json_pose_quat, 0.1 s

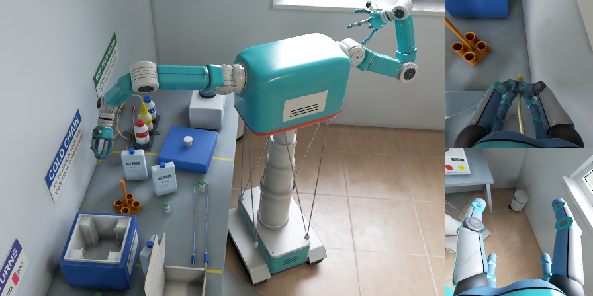R 178 -438 411, 67 33 -67, 18 -94 -29, 126, tips 0 -73 123, 72 0 123, 0 72 123, -72 0 123. L 88 799 134, -50 40 -77, -12 85 51, 4, tips 0 5 122, 6 0 122, 0 -13 121, -15 0 122. Base. Camera -1317 828 1485, 66 -27 -70, -37 -93 0
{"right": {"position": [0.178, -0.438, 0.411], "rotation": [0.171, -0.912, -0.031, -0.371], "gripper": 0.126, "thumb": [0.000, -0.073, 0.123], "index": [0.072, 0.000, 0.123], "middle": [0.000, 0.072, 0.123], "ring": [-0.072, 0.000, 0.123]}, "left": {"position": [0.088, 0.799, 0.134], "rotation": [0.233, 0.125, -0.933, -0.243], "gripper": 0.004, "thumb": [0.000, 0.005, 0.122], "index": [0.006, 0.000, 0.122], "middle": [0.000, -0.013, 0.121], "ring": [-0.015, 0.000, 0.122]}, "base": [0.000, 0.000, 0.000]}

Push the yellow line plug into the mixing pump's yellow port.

{"right": {"rotation": [0.171, -0.913, -0.031, -0.370]}, "left": {"position": [0.127, 0.771, 0.161], "rotation": [0.187, 0.123, -0.954, -0.201], "gripper": 0.000, "thumb": [0.000, -0.011, 0.111], "index": [-0.017, 0.000, 0.105], "middle": [0.000, 0.007, 0.108], "ring": [0.008, 0.000, 0.108]}}
